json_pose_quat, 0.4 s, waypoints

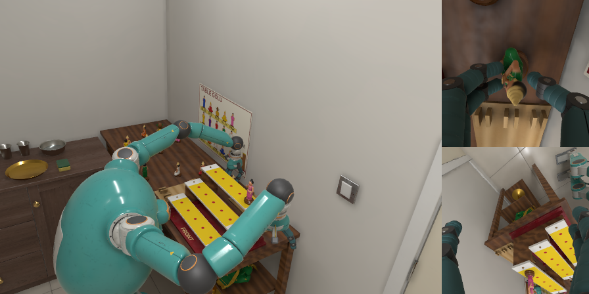R 438 -371 1165, 9 20 -98, -94 35 -1, 126, tips 0 -75 145, 12 75 146, -12 74 146. L 611 382 896, 0 0 -100, 97 25 0, 28, tips 0 23 146, 12 -22 147, -12 -22 147. Base. Camera 3 -1089 1907, 30 84 -45, 95 -31 5
{"right": {"position": [0.438, -0.371, 1.165], "rotation": [0.093, -0.568, 0.816, 0.058], "gripper": 0.126, "thumb": [0.000, -0.075, 0.145], "index": [0.012, 0.075, 0.146], "middle": [-0.012, 0.074, 0.146]}, "left": {"position": [0.611, 0.382, 0.896], "rotation": [0.000, -0.611, -0.792, -0.003], "gripper": 0.028, "thumb": [0.000, 0.023, 0.146], "index": [0.012, -0.022, 0.147], "middle": [-0.012, -0.022, 0.147]}, "base": [0.000, 0.000, 0.000]}

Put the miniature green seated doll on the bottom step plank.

{"right": {"thumb": [0.000, -0.076, 0.145], "index": [0.012, 0.074, 0.146], "middle": [-0.012, 0.074, 0.147]}, "left": {"position": [0.611, 0.382, 0.897], "gripper": 0.001, "thumb": [0.000, 0.014, 0.146], "index": [0.012, -0.014, 0.147], "middle": [-0.012, -0.014, 0.147]}}
